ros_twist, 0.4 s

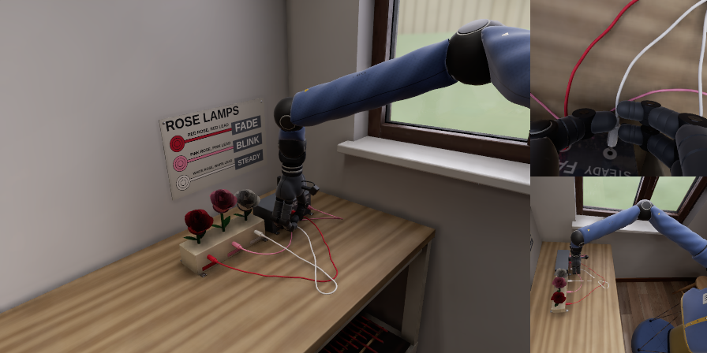R 955 -226 35, 5 2 -100, -41 91 0, 0, tips 0 -14 158, 15 7 160, -15 11 161. Base. Camera 126 243 583, 84 -39 -37, -44 -89 -6

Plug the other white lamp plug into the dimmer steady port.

twist: {linear: {x: 0.022, y: 0.006, z: 0.003}, angular: {x: 0.00, y: 0.00, z: 0.00}}
gripper: {position: 0.000}
thumb: {thumb_x: 0.000, thumb_y: 0.000, thumb_z: 0.000}
index: {index_x: 0.000, index_y: 0.000, index_z: 0.000}
middle: {middle_x: 0.000, middle_y: 0.000, middle_z: 0.000}
cmd_vel: {linear: {x: 0.000, y: 0.000}, angular: {z: 0.000}}
